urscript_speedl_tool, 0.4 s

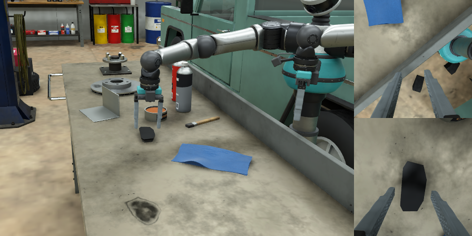R -91 495 1230, -5 100 -1, 98 5 20, 69. L 374 379 1060, -1 100 0, 29 1 96, 42. Camera 542, 1 36 93, 100 -3 0

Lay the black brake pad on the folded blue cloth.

speedl(in_tool([0.000, 0.001, 0.017, 0.00, 0.00, 0.00]), a=5) # right
rq_move(19) # right
speedl(in_tool([0.000, 0.000, 0.000, 0.00, 0.00, 0.00]), a=5) # left
rq_move(121) # left
